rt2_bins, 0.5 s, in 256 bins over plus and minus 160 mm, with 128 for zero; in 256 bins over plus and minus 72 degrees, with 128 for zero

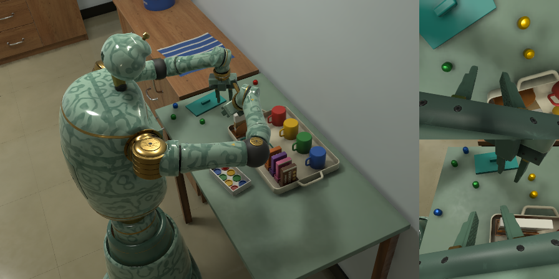R 483 78 950, -8 69 -72, 97 22 10, 39. L 525 211 893, 0 -1 -100, 84 -54 0, 40. Base. Camera -92 -1236 2110, 25 69 -67, 90 -42 -10

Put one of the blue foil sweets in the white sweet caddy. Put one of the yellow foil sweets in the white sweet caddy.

0 35 149 104 82 115 176 163 194 167 99 128 128 129 163 128 128 128
